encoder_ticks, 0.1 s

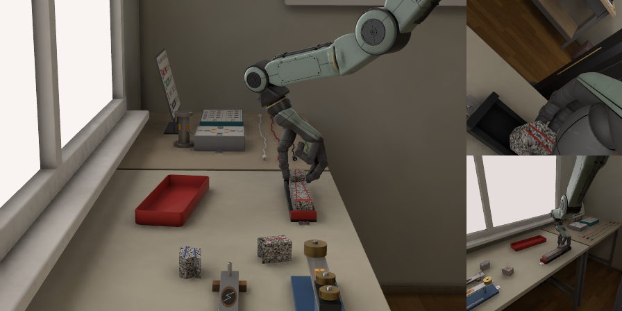R joints 55 33 42 -10 -105 142, 326 -417 56, 17 12 -98, -93 36 -12, 35, tips 20 28 148, 31 83 150, 8 83 150, -13 51 68. Torso joints 828. Base. Camera 1089 1309 544, -31 -92 -23, -95 32 1
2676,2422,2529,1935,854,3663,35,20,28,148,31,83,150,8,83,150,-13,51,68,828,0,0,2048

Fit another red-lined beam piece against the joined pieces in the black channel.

2674,2430,2494,1936,880,3669,21,21,45,145,30,74,148,8,74,147,-13,51,68,829,0,0,2048
